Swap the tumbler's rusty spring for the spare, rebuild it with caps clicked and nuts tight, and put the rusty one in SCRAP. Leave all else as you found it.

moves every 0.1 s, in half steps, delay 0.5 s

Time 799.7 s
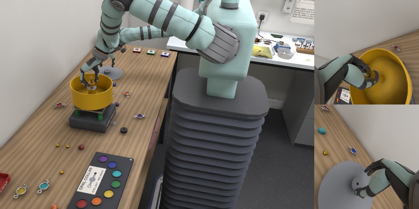C534 R444690616500600500400500500050t513508605i518571606m503570605e540631622 L443655509511599506587488548022t514479604i518444605m503445605e480555469

R502450424 L502448496
R501446408 L502442494500502500500
R501448402 L505450490500504500500t500487497i500507499
R499450400 L508464473500512500500t500485496i500508498
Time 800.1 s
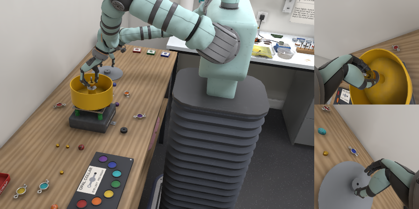C534 R444689616500600500400500500050t513508605i518571606m503570605e540631622 L443654509511599506587488548022t513480605i518444605m503445605e480555469

R499450400 L514478445500524500500t500484496i500509498m501506498
R499450400500494498500 L520500421500532500500e497498402
R500450398500488498500 L525522408500538500500e493524379
R502452398500484500500 L527544408500542498500m500507497e493550373
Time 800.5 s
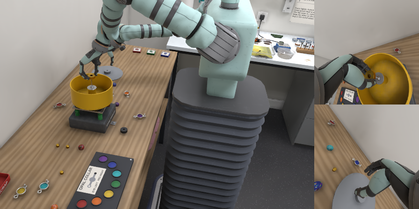C534 R444679601499600500400499501050t513508605i518571606m503570605e539631621 L443645509511599506587488548022t513480605i518445605m503445605e482549466

R501454400498482500500 L526562418500542498500e496570387
R501456400498482500500 L521574429500542500500
R501456402500482500500 L516584445500542500500
R501454402500482500500 L515592457500542500500
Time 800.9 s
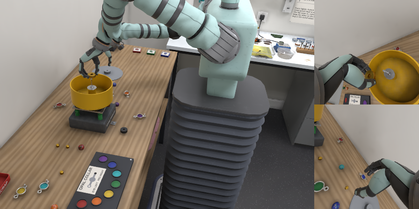C534 R444669579500600500400500499050t513508605i518571606m503570605e532632615 L446641499511599504594488533022t513479604i518445605m504445605e483545452

R501456402498482500500 L512598467500542502500
R501458400498482500500 L510600477500542502500e493576485
R502460398500482500500 L507602484500542500500e490574499
R501462406500484500500 L505594490500538500500e492576505
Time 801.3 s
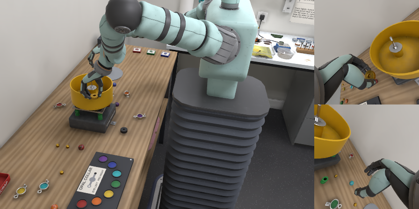C534 R444659556500600500401500486050t513508605i518571606m503570605e523631606 L451654480513599500599487501022t513479604i518445605m503445605e483558427

R502468414498484500500 L502582496502528500500e496570504
R501472428498488502500 L502560502502518500500
R504482448500492502500e482478469 L504542504
R504490468500494500500e485474485 L502524502
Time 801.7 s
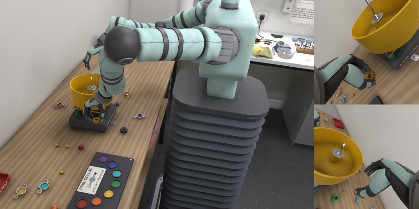C534 R444650534500600500404500473050t513508605i518571606m503570605e513627594 L453676472512599496594488469022t513479604i518445605m503445605e482574419

R503498482498496500500e490480495 L502514502t501487497i499507498m500506498
R503500492e494490500 L502506502t501489497i499505498m500505498
R502498498 L502500502
R502498500500498500500
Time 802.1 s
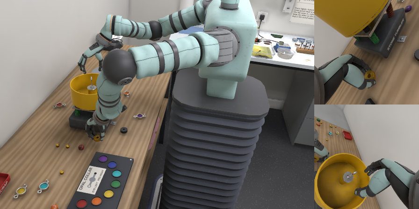C534 R443644514500600500408500462050t513508605i518571606m503570605e506622581 L454695470511599494585487448022t513479604i518445605m503445605e481589419

hold
hold
hold
hold
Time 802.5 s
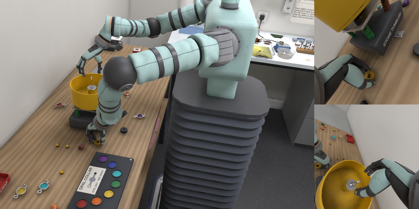C534 R444643509500600500409500459050t513508605i518571606m503570605e503618579 L454700471511599494585488448022t513479604i518445605m503445605e481593420

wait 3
R504496504 L502496504
R504498506 L502496506
hold
hold
Lt500489498
L502498500t500492499i499505499m501504499
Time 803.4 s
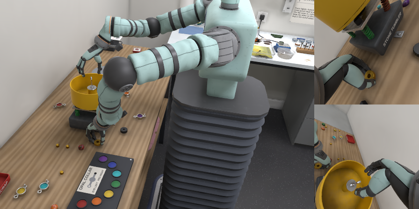C534 R443643509500600500409500458050t513508605i518571606m503570605e503618579 L454700471511599494585488448022t513480604i518445605m503445605e481593420

R504512500 Lt500497500i500502500m500502500
R504532500 Lt500500499i500499500m500499500
R504546502 Lt500501500i500499500m500499500
R504554502 Lt500501500i500498500m500498500
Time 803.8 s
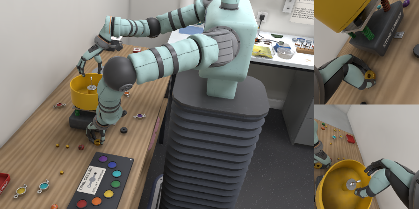C534 R444643509500600500409500458050t513508605i518571606m503570605e503618580 L454700471511599494585488448022t513479604i518444605m503445605e481593420

R504554502 Lt500502500i500497500m500497500
R504548500 Lt500504500i500495500m500494500
R504536500 Lt500505500i500493500m500492500
R502524502 L502494502
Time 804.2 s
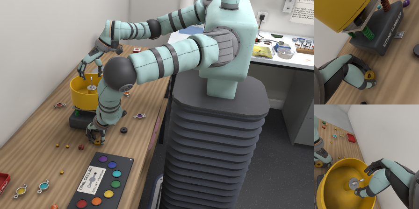C534 R444648509500600500409500458050t513508605i518571606m503570605e504620580 L454700471511599494585488448025t513481604i518444605m503444605e481593420

R502516502 L502480502
R504510502t500503500i500498500m500498500 L502466500
R504504502t500506500i500495500m500495500 L502464500i500499500
Rt500506500m500495500 L504468502
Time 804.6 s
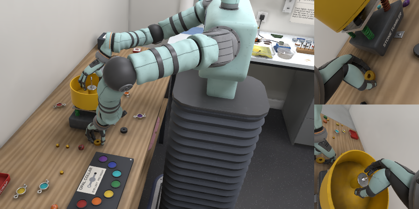C534 R444660509500600500409501458050t513508605i518571606m503570605e507626579 L454700471511599494585488448032t513484605i518439605m503439605e481593420

Rt500505500i500495500m500495500 L502476502
Rt500504500i500495500m500495500 L502482500
Rt500504500i500494500m500495500
Rt500504500i500494500m500495500 L502494502
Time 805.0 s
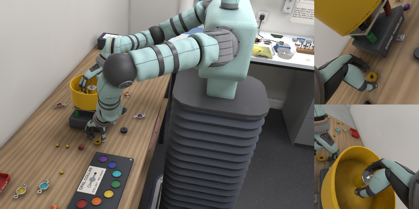C534 R444664509500600500409500458048t513509605i518570606m503569605e509628579 L453696471511599494585488448039t513487605i518435605m503435605e481590420

Rt500504500i500499500m500495500
Rt500504500m500495500
Rt500504500m500500499
Rt500505500m500501500
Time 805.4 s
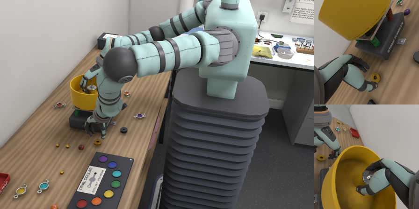C534 R444664509500600500409500458035t513515605i518563606m503563605e509628579 L454691471511599494585488448040t513487605i518435605m503435605e481586419

Rt500503499i500496499m500497499
Rt501512497i499490498m500493498
Rt501518494i499486496m500490497
R502496502
Ri500488497
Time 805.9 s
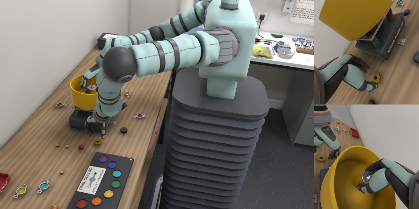C534 R444664509500600500409500458027t513521605i518562606m503560605e509628579 L454691471511599494585488448040t513487605i518435605m503435605e481586419

hold
hold
Li500499501
Lt500505501i499494502m500507498
Lt500513501i497486501m501519485
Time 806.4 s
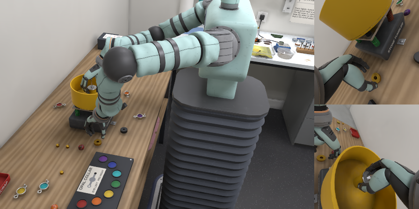C534 R444664509500600500409500458023t513522604i518558605m503558605e509628579 L454691471511599494585488448040t513487605i518435605m503435605e481586419

Lt500519499i496481498m502526469
Lt500518498i496484497m502520465
Lm501509474
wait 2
Lm500500498
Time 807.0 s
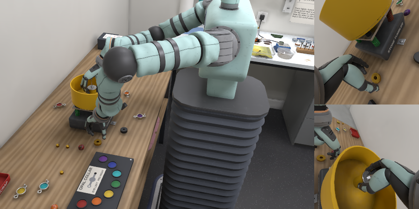C534 R444664509500600500409500458023t513522604i518558605m503558605e509628579 L454691471511599494585488448047t513496606i516424607m504449596e481586419

R504484502 Lt500492501i500504502
R504462502 Lt500488497i500509499
R502440502i499489497 Lt500486491i500511495
R502420502t500520493i499487496m501491497 Lt500488487i500512488
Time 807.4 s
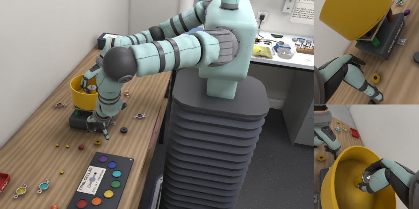C534 R444664509500600500409500458023t513522604i518558605m503558605e509628579 L454691471511599494585488448060t513510603i513411604m505463564e481586419

R504408500t501523492i499486496m501490497 Lt500490490i500511488
R504406500t501525490i499484495m501489496 Lt500489494i500510492
R504414502 L502488502500500502500t501489497i501510497
R504422504500502500500 L502470504502502504500t500496499i500503500
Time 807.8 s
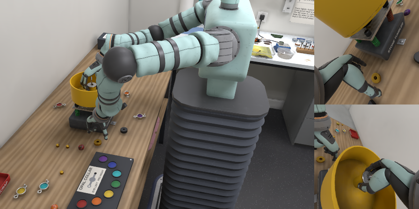C534 R444660509500600500409500458023t513522604i518558605m503558605e508627579 L453691471511599494585488448047t513501603i513419604m505463563e481586419

R509436513t502525491 L503452512504504506500t500494499i500503499m500500498e505470492
R522458530500504500500 L504438524505504510500t500500501i500504500m501500500e504462494
R536478553500506500500 L503432542507504513500t501500500m500500501
R549500574500508500500 L503440562507504511500t501500500i500503500m500500501
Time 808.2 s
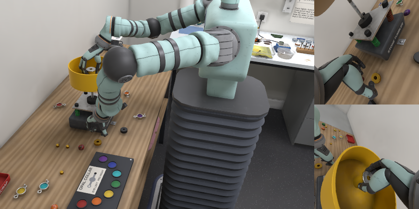C534 R444641509500600500409500458023t513523604i518558605m503558605e504619579 L454691471511599494585488448025t513486591i513434592m505463563e481586419

R556516584500508500500 L503454568507504511500t500497499i500504499m500500499
R558528586500508500500 L503470564505504508500t500499500i500501500m500500499
R556534584500510498500 L502482550506504506500t500498499i501503499
R556538582500510498500 L501490536506504506500t500500501i500499500m500500501
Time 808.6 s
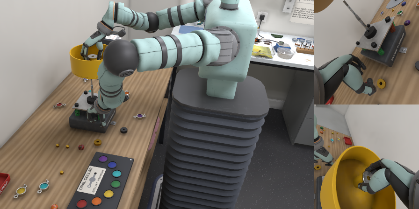C534 R447630513500600500408500461023t513523604i518558605m503558605e502613582 L453680475504600497584495446017t513481591i514439591m505463562e483580417

R556542580500510498500 L502494524
R554546580500510498500 L503496516502500502500
R554548580502508498500 L501496510
R554548578502508500500
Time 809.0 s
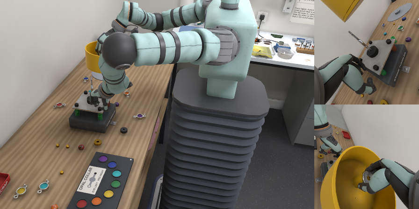C534 R458635532499600500406499466023t513523604i518558605m503558605e510619599 L453672489497600502582503443014t514480590i514442591m505463562e481577421

R553550576500510500500 Lt500500499
R551552574500510498500
R551554572500508498500
R549556572502508500500
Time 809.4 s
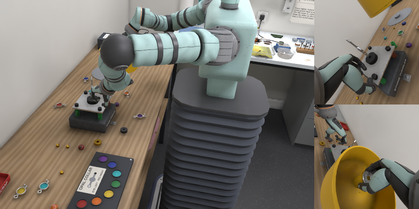C534 R470645549500600499404500474023t513523604i518558605m503558605e525625615 L453671494495600504581506442015t514480591i514442591m505463563e479579423

R549558570502510500500
R547562568500510498500
R543566563500510500500
R540570557502510500500 L502498500
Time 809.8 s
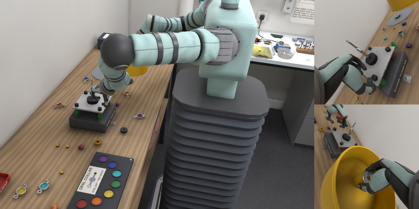C534 R481657566500600499402500480023t513523604i518558605m503558605e546629627 L453671495495600504581507442014t514480590i514442591m505463563e479579424

R533572545502508500500
R520566526500506500500
R509552511
R504536502
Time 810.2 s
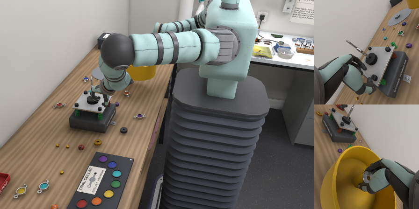C534 R491671582500600499401500487023t513523604i518558605m503558605e568627634 L453671495495600504581507442014t514480590i514442591m505463563e479579424

R502524498
R502514498
R502506498
hold
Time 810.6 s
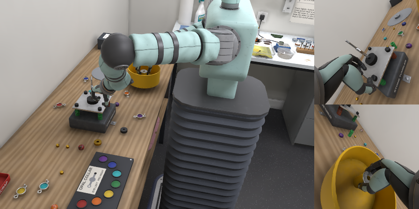C534 R497687591500600499400500492023t513523604i518558605m503558605e581629633 L453671495495600504581507442014t514480590i514442591m505463563e479580424

hold
hold
hold
hold
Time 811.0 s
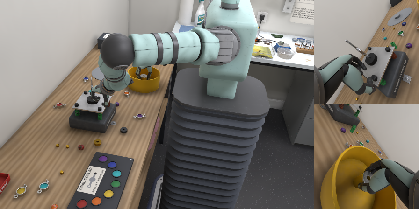C534 R497693591500600500400500492023t513523604i518558605m503558605e582632631 L453671495495600504581507442014t514480590i514442591m505463563e479580424

R500494496 L502496496
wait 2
L502498498
hold
R502496498t502515496i499491498m501493498 L502506498e498502504
Rt500501500i500499500m500499500 L502522496e498518504
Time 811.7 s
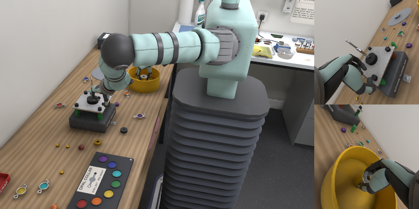C534 R497694591500600500400500493023t513523604i518558605m503558605e582633630 L453671494495600504581507442014t514480590i514442591m505463563e479579424

Rt500499500i500501500m500501500 L502530494e498526504
Rt500499500i500501500m500502500 L500526494
Rt500499500i500502500m500502500 L502520498
Rt500498500i500503500m500503500 L502512500
Rt500491500i500508500m500507500 L502508498
Rt500488500i500511500m500510500
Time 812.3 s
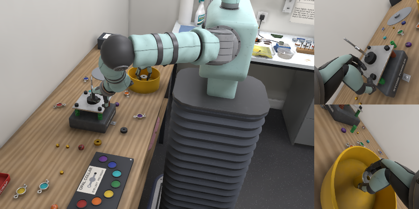C534 R497694591500600500400500493024t513521605i518558605m503558606e582633630 L453674494495600504581506442014t514480590i514442591m505463563e479581424

R500488500t500491500i499508500
R500468500i499503500 Lt500501501
R502450498
R502440498
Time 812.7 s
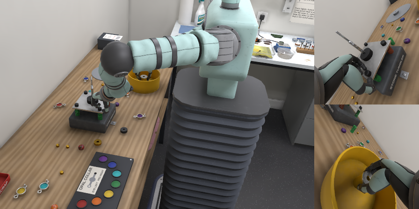C534 R497693590500600500400500493029t513519605i519561605m503561606e582632630 L453679494495600504581506442014t514480590i514442591m505463563e479585425

R500442498 Lt500501502
R500454498
R502466500
R502476500
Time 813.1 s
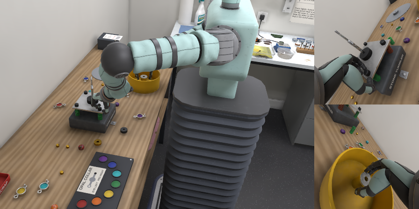C534 R497690591500600500400500493049t513509605i518570605m503570606e581631631 L453679494495600504581506442014t514479590i514442591m505463563e479586425

R500484498
R500492498 Lt501502501
hold
hold
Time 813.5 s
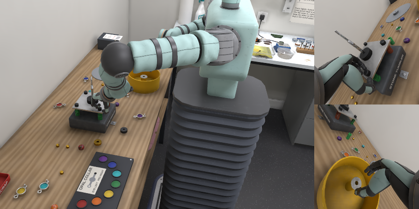C534 R497679590500600500400500493050t513508605i518570605m503571606e580625635 L453679494495600504581506442014t514479590i514442591m505463563e479586425

L502498498t500502502
L502494498t500499501i500502500
Lt500496500i500504500
Lt500495500i500504501
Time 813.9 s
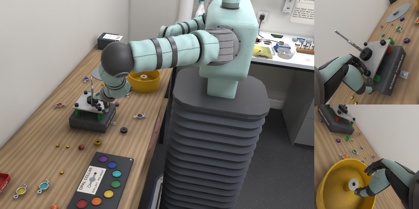C534 R497676591500600500400500492050t513508605i518570605m503571606e580624636 L453679494495600504581506442014t514480590i514442591m505463563e479586425

Li500504501
Li500505500
Lt500498499i500500499
Lt500498499i500499499
Lt500497500
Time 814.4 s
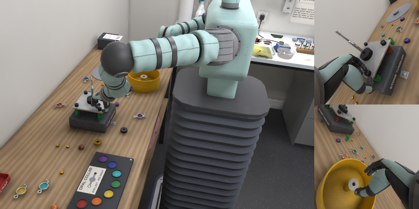C534 R497676591500600500400500493050t513508605i518570605m503571606e580624636 L453679494495600504581506442011t514478591i514444591m505463563e479585424

hold
Lt500498500
Lt500498500
L500496500t500497500
Lt501498498i501504498m500500499
Lt502489493i503512494m500500497
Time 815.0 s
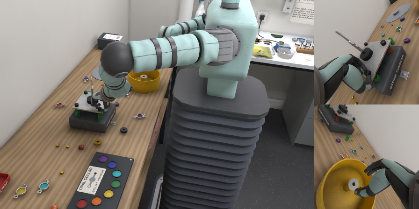C534 R497676591500600500400500493050t513508605i518570605m503571606e580624636 L453679494495600504581507442005t514472591i514445591m505463563e479585424

Lt503483488i504518490
Lt503482488m500500497
Lt502483490i502516492m500500497
L502494500t502485491i503514493
L502490500t502483489i503515491m500500497
L502486500t503481487i503518489
L502484500t504478485i505519487m500500497
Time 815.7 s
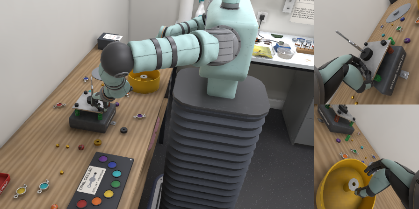C534 R497676590500600500400500492050t513508605i518570605m503571606e580624636 L453679494495600504581506442003t515471590i516447590m505463560e479585424

L502482500t504476481i505521484
L504480500t504475480i505522483m500500498
Lt504475479m500499498
hold
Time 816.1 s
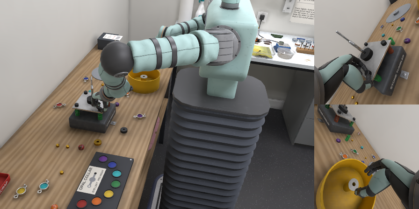C534 R496676590500600500400500493050t513508605i518570605m503571606e580624636 L453678494495600504581506442002t514471591i515448591m505463557e479585424

L500498498
hold
hold
L502498498
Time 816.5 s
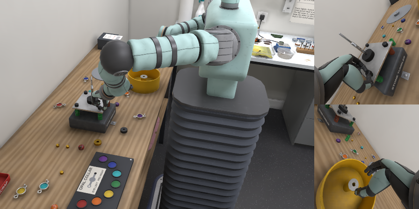C534 R497676590500600500400500493050t513508605i518570605m503571606e580623636 L453676494495600504581507442002t515471591i515448591m505463554e479583424

Rt500499500i500501500m500499499
Rt500495501i499506501m500491497
Rt500489500i497513500m501474483
Rt500485499i496515499m501470468
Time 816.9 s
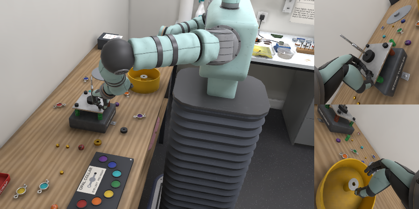C534 R496676591500600500400500493050t513508605i518570605m503571606e580624636 L453676494495600504581507442003t515470591i515448591m505462553e479583424

Rt500487498i496512498m501478466
hold
Rt500496499
Rm501499495
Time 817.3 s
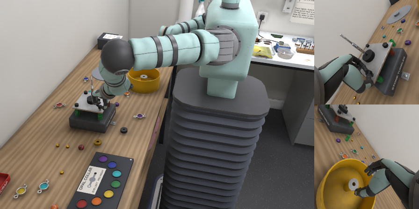C534 R497676591500600500400500493051t513507605i517572606m503568604e580624636 L453676494495600504581507442003t515470591i515448591m505462553e479583424

Rm501500496
hold
R495496488t500505501i500494501 L502492498t503479484i504519486
R484494467t500509500i500489495 L504484496t502482487i503516489
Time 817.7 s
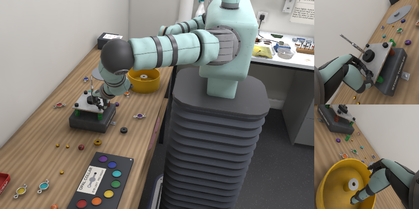C534 R497676591500600500400500493059t512491604i513588604m505537569e580624636 L453676494495600504581507442003t515470591i515448591m505462553e479583424

R472494444500496502500t500511495i500488491 L513484483500502500500t501486490i502513492
R460492423500494502500t500513489i500492488 L529494466t501487491i502511493
R452490410500494502500t500511488i500492490 L542514451500502500500t501489493i502510495e521514457
R451490404500494504500t501511491i501490494 L551538440500502500500t501490494i502509495e526530452
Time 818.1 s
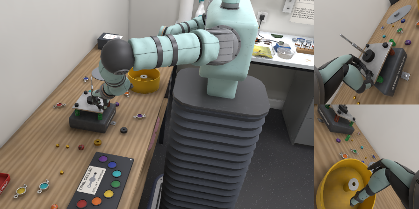C534 R497676591500600500400500493060t512489603i513587604m505536563e580624636 L453676494495600504581507442003t515470591i515448591m505462553e479583424

R451490404500492504500t501511495i501490497 L548562441500504500500t501491495i502508496e527550456
R451488404500492504500t501510498i501494499 L542580453e524566468
R451490406500494504500t500504499i500496500 L528582468500502500500t501491496e517568485
R451492408500494504500t500501500i500497500 L515576485500502500500t501492496i501507496e510564501
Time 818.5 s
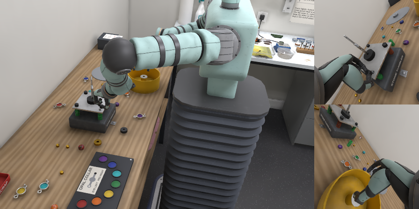C534 R490675579499600500400499490039t513503599i513572597m506536563e570633630 L456674490495600504581507442003t515471590i515448591m505462553e481582420

R451490408498492504500i500498500 L506560494e505550508
R451490408498492504500t500501500 L504540500i500507497e501534510
R454490412498494504500t500500499i500498500m500500499 L502524500
R460490421498494504500t500504499i501496499m500500498 L502514500
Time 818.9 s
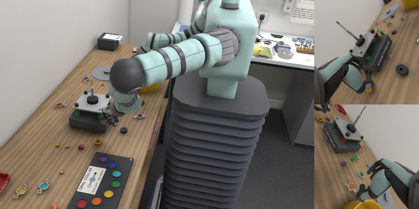C534 R479674558497600500401497485020t514516591i514561591m506536563e552643617 L466687478495600504580507440003t515471590i516448591m505462553e487592410

R469492436t500501500i500499500m499500500 L502506500
R477494456500498502500i500502500
R484494473500498502500t500500501m500500501 L504498502
R491496483498498502500
